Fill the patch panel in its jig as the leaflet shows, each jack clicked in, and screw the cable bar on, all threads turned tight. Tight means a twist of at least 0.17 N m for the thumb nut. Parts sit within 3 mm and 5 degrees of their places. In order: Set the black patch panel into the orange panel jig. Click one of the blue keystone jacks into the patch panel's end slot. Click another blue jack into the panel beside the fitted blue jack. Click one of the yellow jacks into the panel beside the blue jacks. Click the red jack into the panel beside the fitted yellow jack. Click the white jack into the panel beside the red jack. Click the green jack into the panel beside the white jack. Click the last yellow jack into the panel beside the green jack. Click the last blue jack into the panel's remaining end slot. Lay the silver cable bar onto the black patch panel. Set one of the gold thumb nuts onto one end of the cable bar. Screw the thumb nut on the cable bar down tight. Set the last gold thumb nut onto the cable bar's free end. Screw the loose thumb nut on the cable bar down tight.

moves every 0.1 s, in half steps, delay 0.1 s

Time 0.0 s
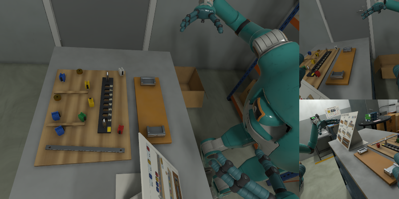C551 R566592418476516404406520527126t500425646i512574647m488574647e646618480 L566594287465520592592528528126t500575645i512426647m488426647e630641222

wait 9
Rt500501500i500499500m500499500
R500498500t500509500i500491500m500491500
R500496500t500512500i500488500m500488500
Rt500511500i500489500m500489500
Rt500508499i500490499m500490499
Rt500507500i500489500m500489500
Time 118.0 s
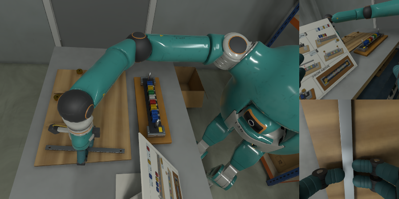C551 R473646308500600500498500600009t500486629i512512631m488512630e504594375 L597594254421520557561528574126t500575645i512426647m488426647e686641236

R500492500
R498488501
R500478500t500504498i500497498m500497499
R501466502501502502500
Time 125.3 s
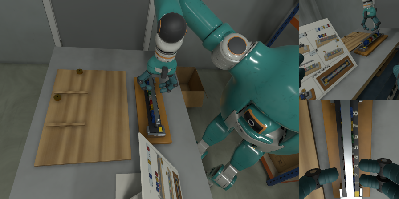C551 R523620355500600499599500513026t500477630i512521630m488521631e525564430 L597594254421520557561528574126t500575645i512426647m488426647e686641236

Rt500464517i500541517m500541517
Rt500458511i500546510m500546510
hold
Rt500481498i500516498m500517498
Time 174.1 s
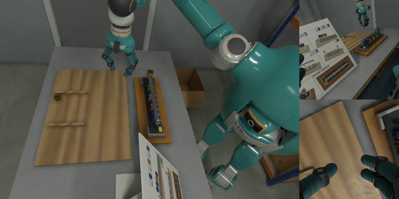C551 R491616372501600500597499477034t500474645i512525646m488525646e529564433 L597594254421521557561528574126t500575645i512426647m488426647e686641235

R384500461500490504500
R385500463500488504500e442534413
R388506463502488503500e447532401
R393512463502490503500e456530394
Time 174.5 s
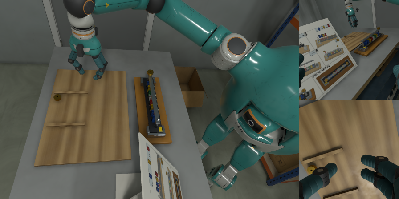C551 R463617363501600499599499486034t500474645i512525646m488525646e514573416 L597594254421521557561528574126t500575645i512426647m488426647e686641235

R405532468501492502500
R417542472500492504500
R435550480500492504500
R458556488
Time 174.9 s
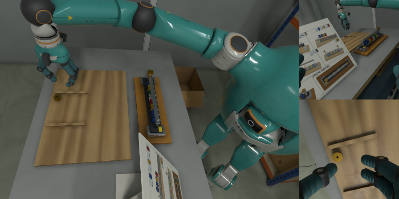C551 R443623356501600499600498493034t500474645i512525646m488525646e506580392 L597594254421521557561528574126t500575645i512426647m488426647e686641236

R476548495502498503500
R490532499
R497516499
R498506501
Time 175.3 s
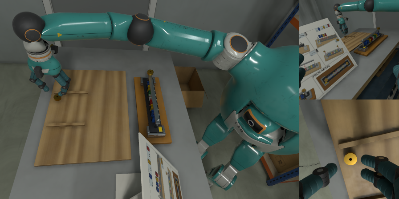C551 R437633354501600500600499495034t500474645i512525646m488525646e504584384 L597594254421521557561528574126t500575645i512426647m488426647e686641236

hold
hold
hold
R502510499
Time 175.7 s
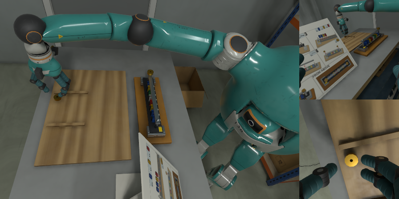C551 R437634354500600500600500495034t500474645i512525646m488525646e504584385 L597594254421520557561528574126t500575645i512426647m488426647e686641236

R503518498
R503518498
R502514499
R500514500
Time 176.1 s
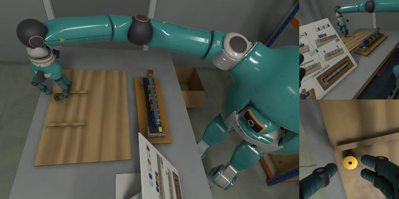C551 R437637354500600500600500495034t500474645i512525646m488525646e504586386 L597594254421520557561528574126t500575645i512426647m488426647e686641236

R500514500
R500516500
R500516500
R500510500
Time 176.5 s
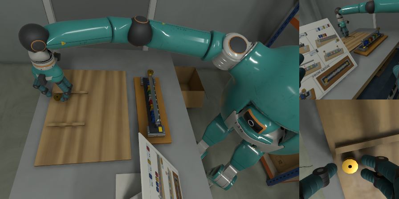C551 R437640354500600500600500495034t500474645i512525646m488525646e504587387 L597594254421520557561528574126t500575645i512426647m488426647e686641236

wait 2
R500500500t500504500i500496500m500496500
hold
Ri500496500
Rt500504500i500496500m500496500
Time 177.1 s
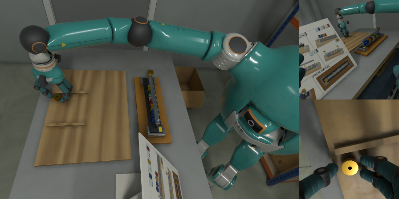C551 R437641354500600500600500495030t500476645i512523646m488522646e504588387 L597594254421520557561528574126t500575645i512426647m488426647e686641236

Rt500504500i500496500m500496500
Ri500496500
Rt500504500i500496500m500496500
Rt500504500i500496500m500496500
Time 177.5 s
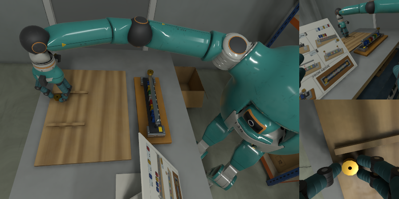C551 R437641354500600500600500495022t500480645i512519646m488519646e504588387 L597594254421520557561528574126t500575645i512426647m488426647e686641236

Ri500496500
Rt500498500i500496500m500501500
Rt500501500i500499500m500499500
Rt500505498i500497499m500496499
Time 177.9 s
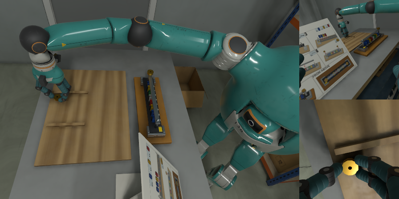C551 R437641354500600500600500495018t500482646i512516647m488517647e504588387 L597594254421520557561528574126t500575645i512426647m488426647e686641236

Rt500510497i500495498m500493498
Rt500507498i500497499m500496499
Rt500507498i500496499m500495499
Ri500495498m500495498
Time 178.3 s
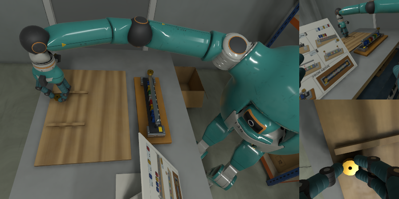C551 R437641354500600500600500495015t500483645i512515646m488516646e504588387 L597594254421520557561528574126t500575645i512426647m488426647e686641236

Rt500507498m500494498
hold
hold
R500498500
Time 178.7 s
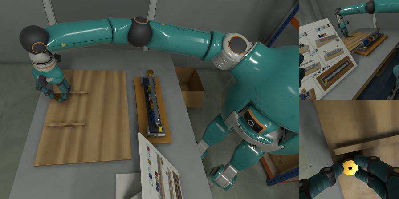C551 R437641354500600500600500495015t500483645i512515646m488516646e504588387 L597594254421520557561528574126t500575645i512426647m488426647e686641236

R500494500
R500482500
R500466500500498500500
R508444498500488500500
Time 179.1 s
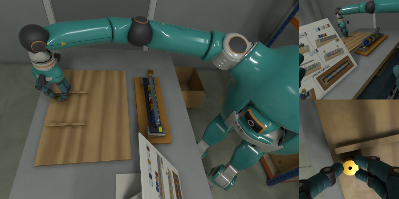C551 R437640354500600500600500495015t500483645i512515646m488516646e504587387 L597594254421520557561528574126t500575645i512426647m488426647e686641236

R518424494500474500500
R534414491500450500500
R548414488502428499500
R558424484501414497500
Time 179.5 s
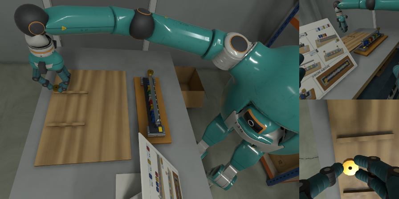C551 R440627353500600500600500509015t500483645i512515646m488516646e505580389 L597594254421520557561528574126t500575645i512426647m488426647e686641236

R561438481501406497500t500508497i500494498m500494498
R562464482502404499500t500509497i500493498m500493498
R562486482501404497500t500511496i500492497m500492497
R562500482501404497500
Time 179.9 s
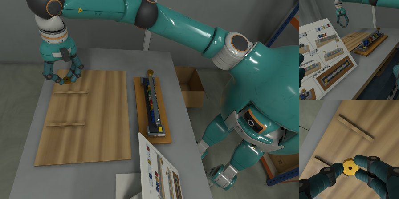C551 R454611349499600500566500575015t500483645i512515646m488516646e507575397 L597594254421520557561528574126t500575645i512426647m488426647e686641236

R562502482501404497500m500491497
R563500481501402497500
R562500482501404497500
R562500482499404498500e507492519
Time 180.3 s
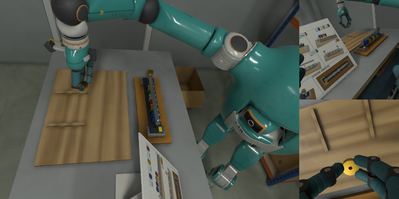C551 R468611345500600500500500600014t500484645i512515646m488516646e509575403 L597594254421520557561528574126t500575645i512426647m488426647e686641236

R562502482499404498500e507488517
R562500482502404499500
R562500482502404499500
R562498482499404498500
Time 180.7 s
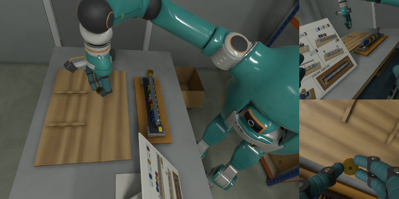C551 R481611342499600500433499575014t500484645i512515646m488516646e510574407 L597594254421520557561527574126t500575645i512426647m488426647e686641236

R562500482501402497500
R562500482502402499500
R562500482502404499500
R563500481499404498500
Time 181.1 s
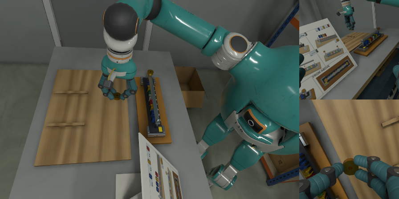C551 R494611338499600500401499511014t500484645i512515646m488516646e510574407 L597594254421520557561528574126t500575645i512426647m488426647e686641236

R563500481499404498500
R562500482502402499500e496496486
R562500482502404499500e494500482
R561500481501404497500e492506479
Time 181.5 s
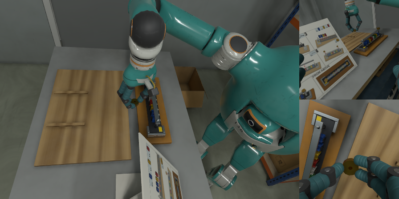C551 R508611334499600500418499442014t500484645i512515646m488516646e509574405 L597594254421520557561528574126t500575645i512426647m488426647e686641236

R562502482502404499500
R555504484500412500500
R550508487500422500500
R536506490501444497500
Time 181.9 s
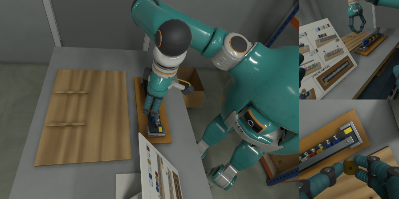C551 R521611330499600500475500403014t500484645i512515646m488516646e508576400 L597594254421520557561528574126t500575645i512426647m488426647e686641235

R520504495501468497500
R508502498500486500500
hold
hold
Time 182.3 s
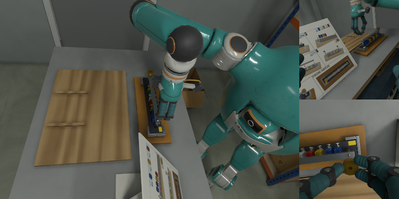C551 R526612329500600500504500400014t500484645i512515646m488516646e507577397 L597594254421520557561528574126t500575645i512426647m488426647e686641235

R500510500
R501520502
R502524503
R501520502
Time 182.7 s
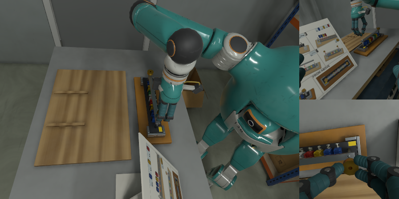C551 R526615329500600500504500400014t500484645i512515646m488516646e507578397 L597594254421520557561528574126t500575645i512426647m488426647e686641235

R501514502
R500510500
R500512500
R502514499
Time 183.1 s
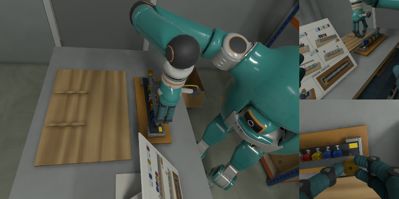C551 R527618329500600500504500400014t500484645i512515646m488516646e507579398 L597594254421520557561528574126t500575645i512426647m488426647e686641235

R500512500
R500508500
R500508500
R500508500
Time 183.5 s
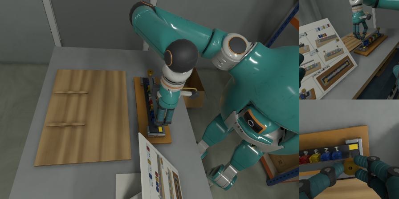C551 R527621329500600500504500400014t500484645i512515646m488516646e507580399 L597594254421520557561528574126t500575645i512426647m488426647e686641235

hold
hold
hold
R502502499
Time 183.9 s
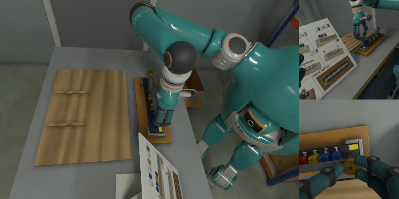C551 R527622329500600500504500400014t500484645i512515646m488516646e507580399 L597594254421520557561528574126t500575645i512426647m488426647e686641235

R500506500500508500500
R502504499499548498500e502494503
R503502501499592498500
R503502501500614500500
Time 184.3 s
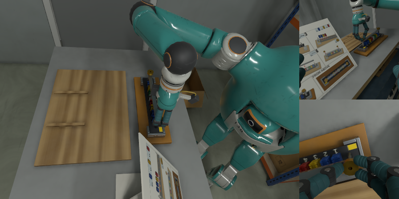C551 R527622329500600500479500402014t500484645i512515646m488516646e507580399 L597594254421520557561528574126t500575645i512426647m488426647e686641235

R502502499500616500500e502488503
R502502499500618500500
R502502499500618500500
R502502499500618500500
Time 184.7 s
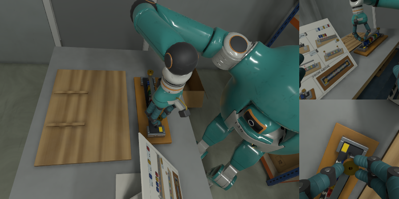C551 R527622329500600500418500443014t500484645i512515646m488516646e507578399 L597594254421520557561528574126t500575645i512426647m488426647e686641236

R502502499499618498500
R502502499497618499500e503490505
R500502500500618500500
R500502500500618500500
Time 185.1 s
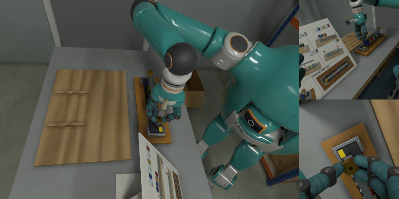C551 R527622328500600499407500538014t500484645i512515646m488516646e507577399 L597594254421520557561528574126t500575645i512426647m488426647e686641236

R500502500500618500500e503488501
R500502500500618500500
R500502500500618500500
R500502500500618500500
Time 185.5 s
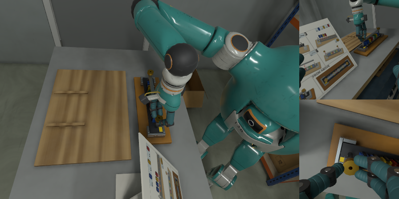C551 R527622328500600500470500595014t500484645i512515646m488515646e508575399 L597594254421520557561528574126t500575645i512426647m488426647e686641236

R498502501499620498500
R498502501499618498500
R498502501500618500500e502492503
R501502502500618500500
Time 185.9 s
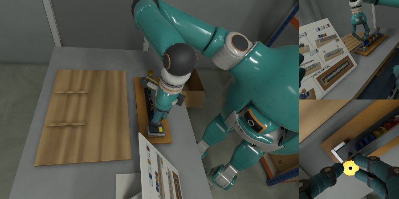C551 R526622328500600500545500589014t500484645i512515646m488515646e508574400 L597594254421520557561528574126t500575645i512426647m488426647e686641236

R501502502500618500500
R499502503500618500500
R499502503499618498500e505490504
R501502502499618498500
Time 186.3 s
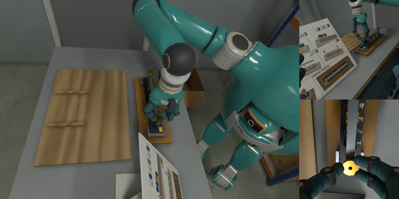C551 R526622329500600500599500512014t500484645i512515646m488515646e508573400 L597594254421520557561528574126t500575645i512426647m488426647e686641236

R501502502500618500500
R501502502500618500500
R503502501500610500500
R503502501500568500500
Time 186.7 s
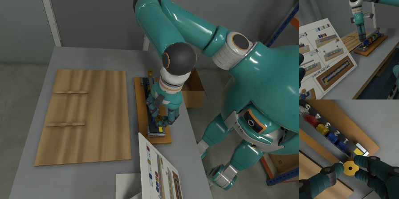C551 R526622329500600500579500439014t500484645i512515646m488515646e509571401 L597594254421520557561528574126t500575645i512426647m488426647e686641236

R501502502500526500500
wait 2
Rt500508497i500494498m500494498
Rt500503499i500498499m500498499
Rt500499500i500501500m500501500
Rt500498500i500502500m500502500
Rt500497500i500503500m500503500
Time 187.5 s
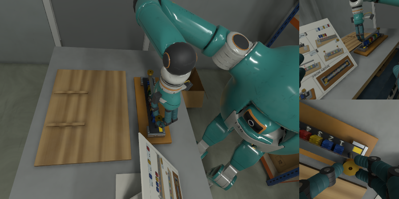C551 R526622329500600500556500417016t500483645i512516646m488517646e509571401 L597594254421520557561528574126t500575645i512426647m488426647e686641236

Rt500497500i500503500m500503500
R500500500
Rm500502500
R500500500500492500500m500501500e503492501
R499498498500450500500i500501500
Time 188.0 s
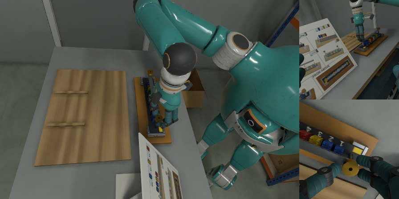C551 R526623329500600500557500418022t500480645i512519646m488519646e509571401 L597594254421520557561528574126t500575645i512426647m488426647e686641236

R499496498500406500500t500499500
R499496498500384500500
R499496498500380500500i500501500
R501498497500380500500
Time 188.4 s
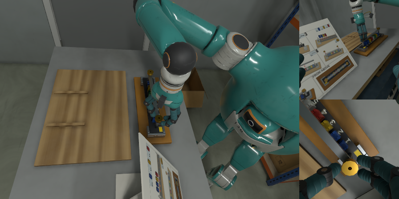C551 R526622329500600500593500462024t500479645i512519646m488520646e509571401 L597594254421520557561528574126t500575645i512426647m488426647e686641235

R501500497500380500500e498504497
R501500497501380502500
R502500499501380502500
R502502499502380499500e498504497
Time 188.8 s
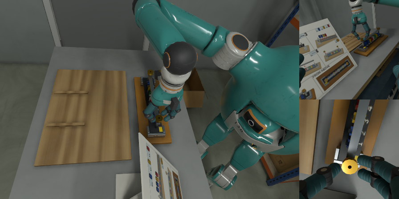C551 R526622328500600500587500549025t500479645i512520646m488520646e508573400 L597594254421520557561528574126t500575645i512426647m488426647e686641236

R502500499500380500500
R502500499500380500500
R503500501501380502500
R500500500501380502500
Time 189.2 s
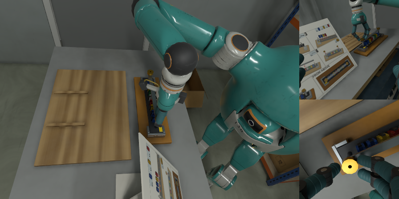C551 R527622328500600500516500599025t500479645i512520646m488520646e508574399 L597594254421520557561528574126t500575645i512426647m488426647e686641236

R500500500500380500500e501502497
R501500502500380500500
R501498502500380500500
R501500502501380502500
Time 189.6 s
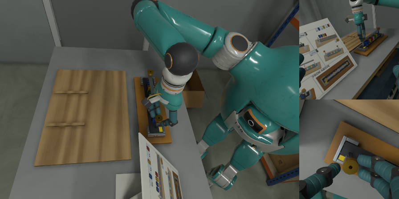C551 R527622328500600500442500581025t500479645i512520646m488520646e508575399 L597594254421520557561527574126t500575645i512426647m488426647e686641236

R501502502500380500500
R501500502502380499500e500502500
R499500503503380501500
R498500501501380502500
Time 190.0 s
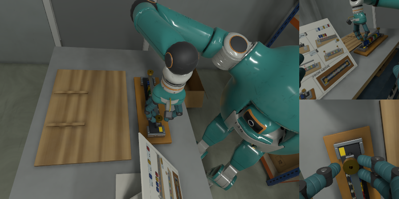C551 R527622329500600500400500494025t500479645i512520646m488520646e507577399 L597594254421520557561528574126t500575645i512426647m488426647e686641236

R498502501500380500500
R500502500500380500500
R500502500500380500500e499508498
R498504501502382499500
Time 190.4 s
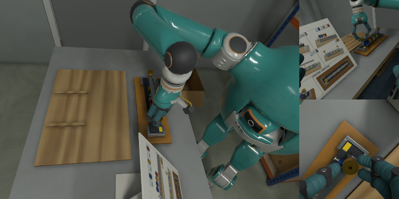C551 R527622329500600499434500425025t500479645i512520646m488520646e507579399 L597594254421520557561528574126t500575645i512426647m488426647e686641236

R498502501500388500500t500504500i500497500m500496500
R500502500500428500500t500505500i500496500m500495500
Re502496499
Rt500499500i500496500m500498500
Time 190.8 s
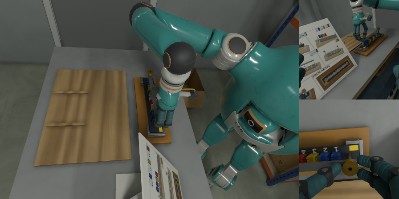C551 R527622329501600499513499401020t500481645i512518646m488518647e506581399 L597594254421520557561528574126t500575645i512426647m488426647e686641236

Rt500499500i500496501m500501500
hold
Rt500502500i500501500m500499500
Rt500506498i500498498m500495499
Rt500508497i500496497m500494498
Rt500505498i500496498m500496498
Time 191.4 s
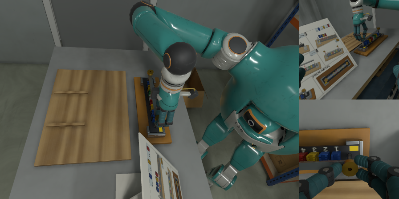C551 R527622329501600500514499401018t500482646i512515646m488517647e507580399 L597594254421520557561528574126t500575645i512426647m488426647e686641236

R500500500500508500500t500506498i500496499m500495498
R500500500500548500500t500506498i500496499m500494498
R500500500500594500500t500507498i500495499
R500500500500616500500
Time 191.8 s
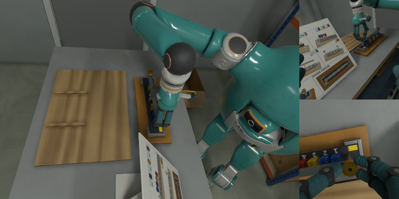C551 R527622329501600500489500401017t500482645i512515646m488517646e507580399 L597594254421520557561528574126t500575645i512426647m488426647e686641236

R500500500500620500500t500508497i500495498m500493498e503488501
R500500500500620500500t500508497i500494498m500492498
R500500500500620500500t500509496i500493497m500491497
R500500500500620500500
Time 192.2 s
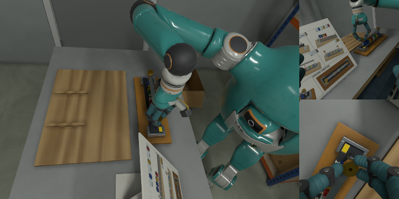C551 R527623329500600500416500446016t500483645i512515646m488517647e507579399 L597594254421520557561528574126t500575645i512426647m488426647e686641236

R503500501498620501500t500509497e503486505
R501500502498620501500
R501500502499620498500
R500500500499620498500
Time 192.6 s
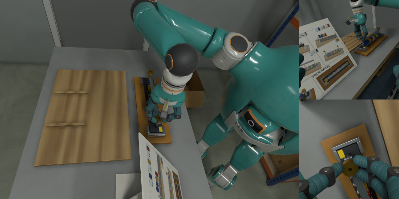C551 R527623328499600500405499532016t500483645i512514646m488517646e507577399 L597594254421520557561527574126t500575645i512426647m488426647e686641236

R500500500500620500500
R500500500500622500500e501492502
R500500500499620498500
R500500500499620498500
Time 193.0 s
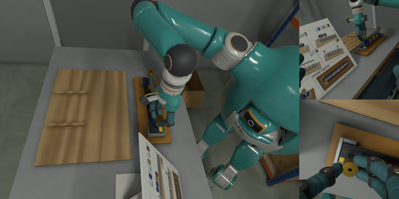C551 R527623328499600500456499590016t500483645i512514646m488517646e507576399 L597594254421520557561528574126t500575645i512426647m488426647e686641236

R500500500500620500500e503488501
R500500500500620500500
R500502500498620501500
R499502498498620501500
